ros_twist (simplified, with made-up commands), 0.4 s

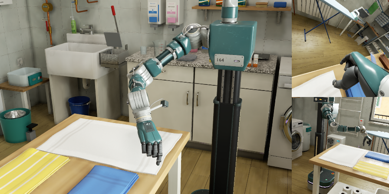R 648 -154 932, -1 -1 -100, 70 71 -1, 38, tips 15 10 124, 15 83 125, 6 43 75, -10 40 67, -21 39 59. Camera 1655 241 1566, -87 -36 -34, -38 92 -1

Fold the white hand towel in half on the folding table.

twist: {linear: {x: -0.001, y: -0.008, z: -0.124}, angular: {x: -0.03, y: 0.02, z: 0.03}}
gripper: {position: 0.038}
thumb: {thumb_x: 0.000, thumb_y: 0.000, thumb_z: 0.000}
index: {index_x: 0.000, index_y: 0.000, index_z: 0.000}
middle: {middle_x: 0.000, middle_y: 0.000, middle_z: 0.000}
ring: {ring_x: 0.000, ring_y: 0.000, ring_z: 0.000}
little: {little_x: 0.000, little_y: 0.000, little_z: 0.000}
